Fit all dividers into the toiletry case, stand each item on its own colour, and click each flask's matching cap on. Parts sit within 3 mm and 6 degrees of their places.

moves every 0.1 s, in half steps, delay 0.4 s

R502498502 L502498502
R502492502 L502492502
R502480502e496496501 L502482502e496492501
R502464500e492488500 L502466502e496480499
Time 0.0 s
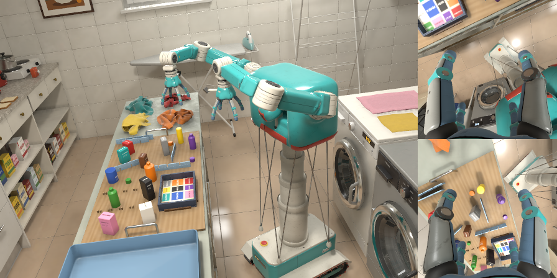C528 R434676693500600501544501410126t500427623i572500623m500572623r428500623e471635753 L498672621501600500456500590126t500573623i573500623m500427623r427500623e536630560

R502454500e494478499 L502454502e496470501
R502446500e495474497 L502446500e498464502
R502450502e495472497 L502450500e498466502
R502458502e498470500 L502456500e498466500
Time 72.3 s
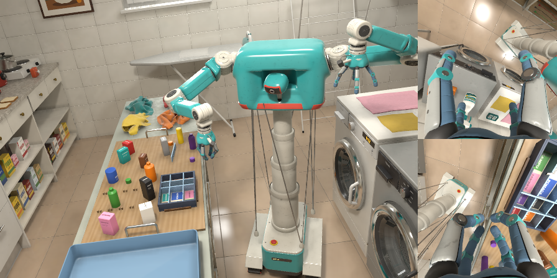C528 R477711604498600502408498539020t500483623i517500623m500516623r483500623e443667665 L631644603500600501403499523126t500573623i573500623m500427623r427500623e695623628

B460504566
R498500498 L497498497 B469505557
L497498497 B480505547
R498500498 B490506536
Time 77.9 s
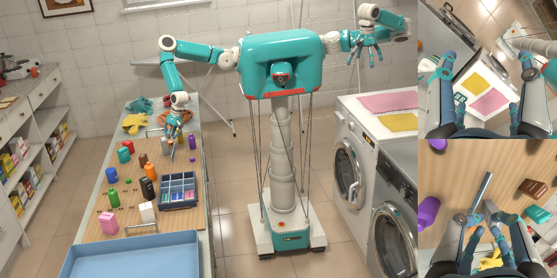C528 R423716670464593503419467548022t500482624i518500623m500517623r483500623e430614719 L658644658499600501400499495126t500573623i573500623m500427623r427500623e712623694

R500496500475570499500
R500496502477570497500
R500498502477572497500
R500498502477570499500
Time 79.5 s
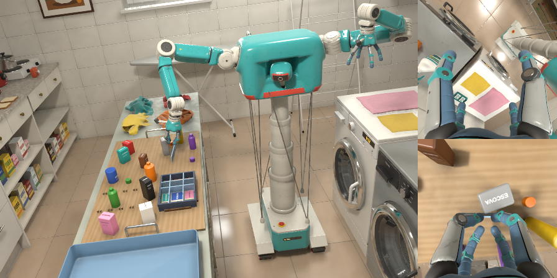C528 R423727671474596502572518567022t500482624i518500623m500517623r483500623e428623718 L658644658499600501400499495126t500573623i573500623m500427623r427500623e712623694

R500498500500500502500
R500504502500500508500
R503512503500500516500
R503520503500500520500
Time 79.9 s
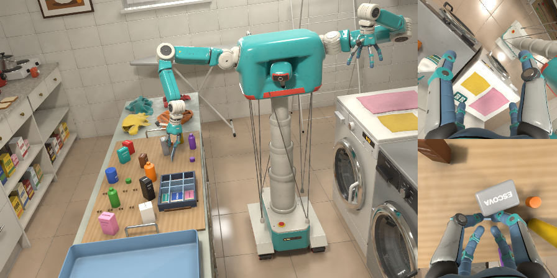C528 R423729671473596502572518567022t500482624i518500623m500517623r483500623e428624718 L658644658499600501400499495126t500573623i573500623m500427623r427500623e712623694

R500524502500500520500t500505500i496500500m500495500r504500500
R500528500499500513500t500506500i495500500m500494500r505500500
R500526500t500506500i495500500m500494500r505500500
R500516502t500506500i495500500m500494500r506500500
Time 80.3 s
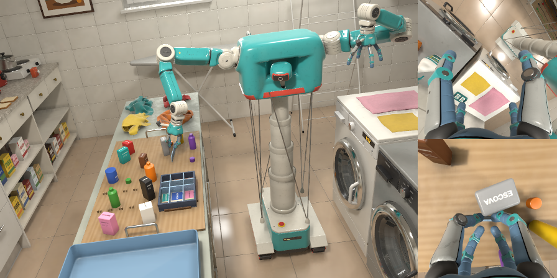C528 R423731671465594502570524567022t500482624i518500623m500517623r483500623e427629717 L658644658499600501400499495126t500573623i573500623m500427623r427500623e712623694

Rt500503500i495500500m500498500r506500500
Rt500502499i498500499m500497499r502500499
Rt500513492i483500490m500482489r518500489
Rt500523483i470500476m500468475r530500475
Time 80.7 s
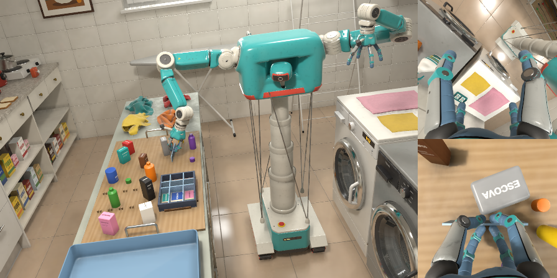C528 R423737671458591501568530567011t500488624i513500623m500512624r487500623e426636716 L658644658499600501400499495126t500573623i573500623m500427623r427500623e712623694

Rt500525481i468500473m500467471r533500471
R500492502t500519487i475500481m500473479r527500479
R500474500
R500450500m500473478
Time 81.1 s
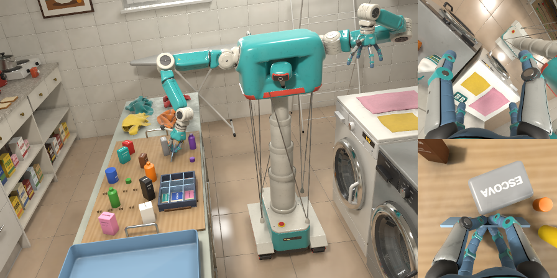C528 R423738671458591501568530567004t500491623i509500622m500509623r491500623e426636716 L658644658499600501400500495126t500573623i573500623m500427623r427500623e712623694

R500424500
R500406500
R500404500
R500414500
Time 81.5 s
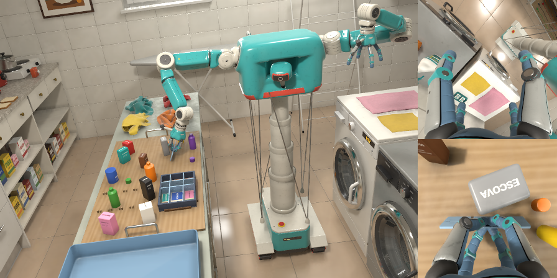C528 R423734671458591501568530567003t500492622i508500622m500508622r492500622e426631717 L658644658499600501400500495126t500573623i573500623m500427623r427500623e712623694

R500434500
R500454500
R500476500
R500492502
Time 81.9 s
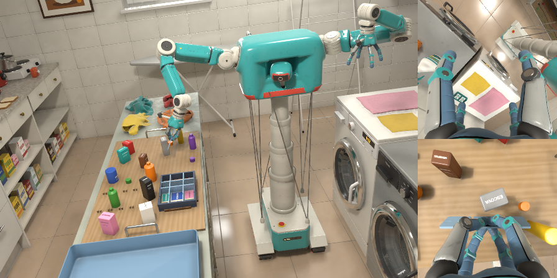C528 R423715671458591501568530567003t500492622i508500622m500508622r492500622e431613719 L658644658499600501400500495126t500573623i573500623m500427623r427500623e712623694

hold
hold
hold
B502500493
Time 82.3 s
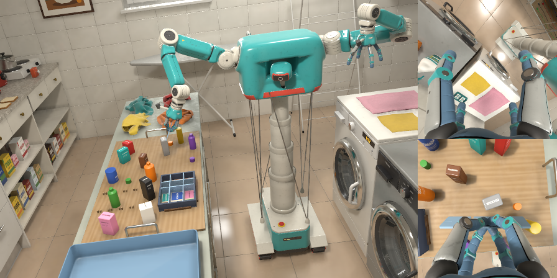C528 R423707671458591502568530567003t500492622i508500622m500508622r492500622e433607720 L658644658499600501400499495126t500573623i573500623m500427623r427500623e712623694

B504500482
R498498500 B507500468
L498498500 B510499455
R498498500 B513498444
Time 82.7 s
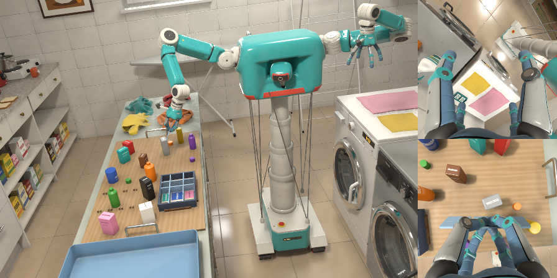C528 R423707671458591502568530567003t500492622i508500622m500508622r492500622e433607720 L658643658499600501400499495126t500573623i573500623m500427623r427500623e711623693

R498500500 L497498497 B515497436
B516496431
R500498502 L500498500 B517494430
B518493433
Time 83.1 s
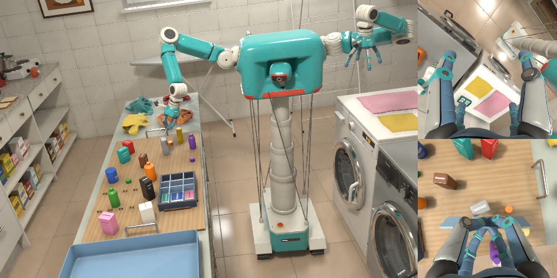C528 R418707684459591506574530560002t500492622i508500622m500508622r492500622e433607733 L650643646499600501400499506126t500573623i573500623m500427623r427500623e706623672

B518491439
B517490445
Rt500518488m499472478r527500478 B515488453
B513486463
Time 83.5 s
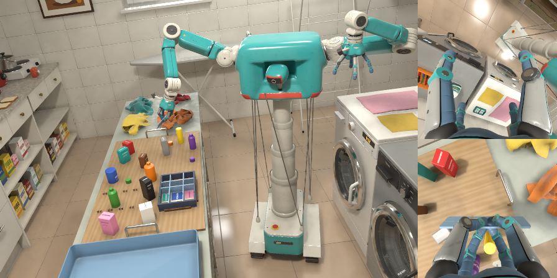C528 R411707714461591515586530541002t500492622i508500622m500508622r492500622e438607759 L628643623500600501404499529126t500573623i573500623m500427623r427500623e688623635

R500498500 B512485471
R500498498 B511484480
B508483491
R502496498 L504498501 B505482502
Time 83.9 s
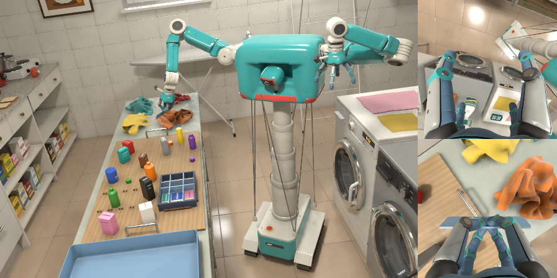C528 R411707740465591523593530522003t500492622i508500622m500508622r492500622e446607778 L605644607500600501412500548126t500573623i573500623m500427623r427500623e668623608

R502496502 L505496505 B509482508
B520482513
R495500497 L495500497 B532483528
R493500487 B542485541
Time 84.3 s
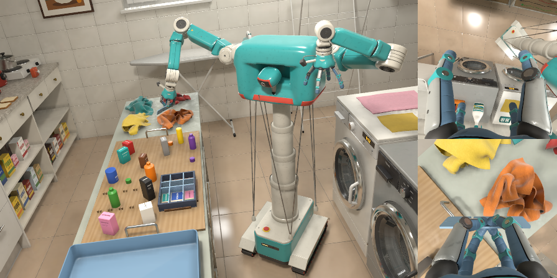C528 R411707748467591525594530516003t500492622i508500622m500508622r492500622e449607782 L596644602500600501416500554126t500573623i573500623m500427623r427500623e661623600

L500502490 B551487552
R499498496 B557489558
B562491561
B565493563
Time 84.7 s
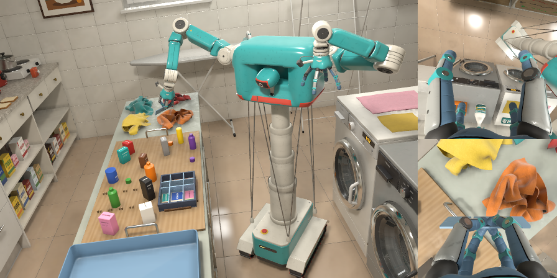C528 R407707741467591525594530515003t500492622i508500622m500508622r492500622e442607771 L590643594500600501416500554126t500573623i573500623m500427623r427500623e654623590

B564495563
R502496500500498500500 B561497561
Rm499472478 B554498555
Rm499472478 L503496505 B546500545
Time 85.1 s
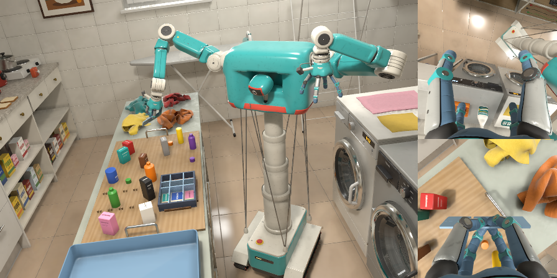C528 R391707706465591522593530523003t500492622i508500622m500508622r492500622e423608738 L587643576500600501412500547126t500573623i573500623m500427623r427500623e651623577

R503496505m499472478 B536501536
Rm499472478r528500477 B523502526
Rm499472478 B511503515
R503496512m499472478 L502494510
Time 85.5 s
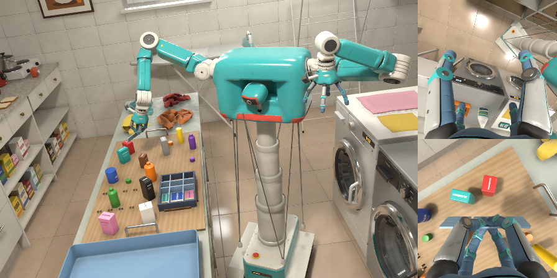C528 R379707667463591519589530534003t500492622i508500622m500508622r492500622e407608704 L587644558500600501407500537126t500573623i573500623m500427623r427500623e652623568

Rm499472478
R500498502m499472478
Rm499472477
R500498500500502500500m498472477
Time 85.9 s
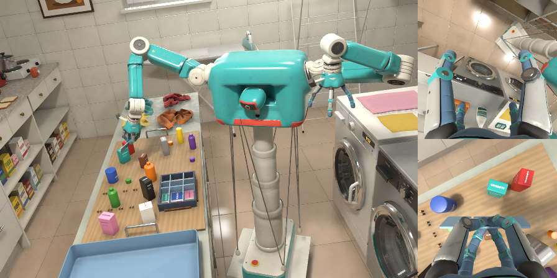C528 R375707650462591516587530539003t500492622i508500622m500508622r492500622e403607693 L590644553500600501405499532126t500573623i573500623m500427623r427500623e653623568

Rm498472477
Rm498472477
Rm498472477
Rm498472477
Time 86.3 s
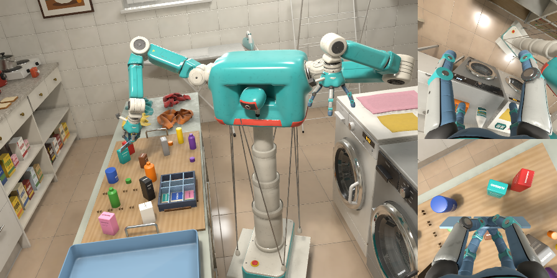C528 R375707650462591516587530539003t500492622i508500622m500508622r492500622e403607692 L590644553500600501405499532126t500573623i573500623m500427623r427500623e653623567

R503498497500498500500m498472477 B500500500
R513498485503488495500t499517488m498472477
R527496465508476490500m498472478
R543496443511460485500m498472478
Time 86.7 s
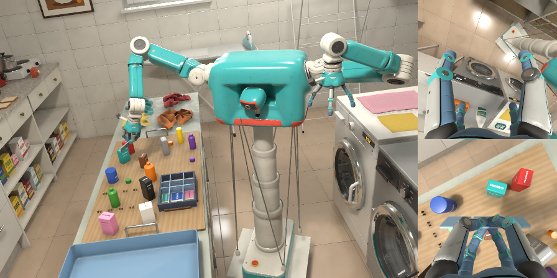C528 R375707650462591517588530538003t500492622i508500622m500508622r492500622e403607692 L590644553500600501405499532126t500573623i573500623m500427623r427500623e653623567

R553498427513450483500t499517489m498472478
R560498419514444480500t499517489m498472478
R561498417514442480500t499517489m498472478
R561498415512440481500m498472478
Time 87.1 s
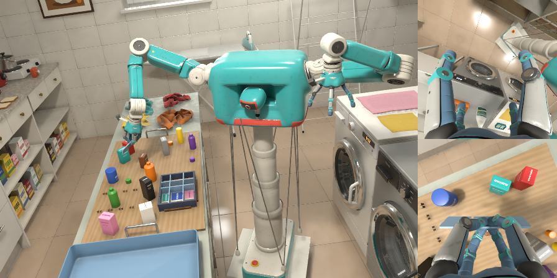C528 R379707645464592516583524550003t500492622i508500622m500508622r492500622e400612692 L590643553500600501405499532126t500573623i573500623m500427623r427500623e653623567

R561498415510440481500m498472478
R563498416508438482500m498472478
R564498418506438482500m498472478
R561496417506438482500t499517489m498472478
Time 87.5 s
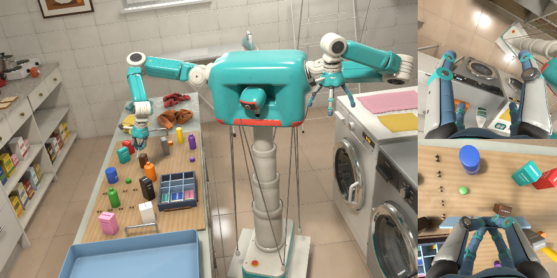C528 R393707627472595512557506582003t500492622i508500622m500508622r492500622e394633685 L590643554500600501405499532126t500573623i573500623m500427623r427500623e653623568

R561496417505438485500t499517489m498472478
R563498416503438485500t499517489m498472478
R562500419501438485500t499517489m498472478
R562502419501438485500t499517489m498472478
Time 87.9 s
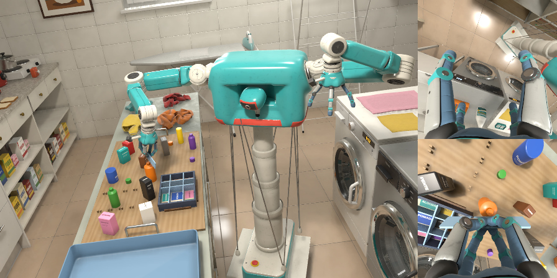C528 R406707608481598507513495599003t500492622i508500622m500508622r492500622e392649670 L590643553500600501405499532126t500573623i573500623m500427623r427500623e653623568

R558506421499442488500t499517489m498472478
R552516431497448488500t499517489m498472478
R543526443496456491500t499517489m498472478
R532532458497468495500t499517489m498472478
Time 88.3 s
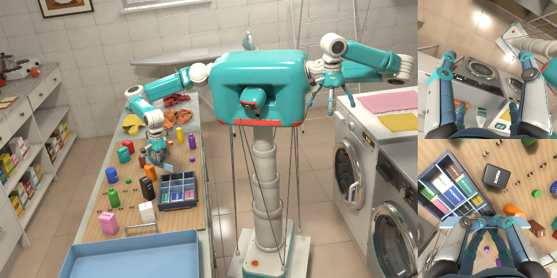C528 R420707589490599504466493594003t500492622i508500622m500508622r492500622e396657651 L590644553500600501405500532126t500573623i573500623m500427623r427500623e653623568

R524538470497476497500t499517489m498472478
R518544480497484497500t499517489m498472478
R511548487499490496500t499517489m498472478
R505546495500494498500t499517489m498472478
